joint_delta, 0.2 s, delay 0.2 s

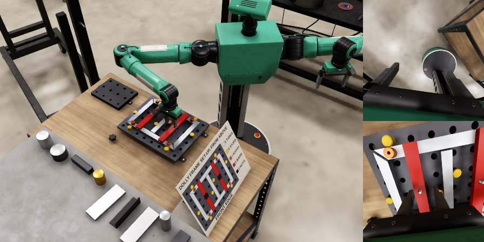R joints 68 93 -70 134 -90 88 -99, 363 -422 106, 0 0 -100, -64 -77 0, 43. L joints 126 71 -91 126 -60 109 -121, 383 334 331, 0 0 -100, 0 -100 0, 110. Torso joints 612. Base. Camera 1555 -395 1411, -68 2 -74, 5 100 -3

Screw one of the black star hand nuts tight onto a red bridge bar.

R498578495409526482335520 L499500500500499500500500 B500500500
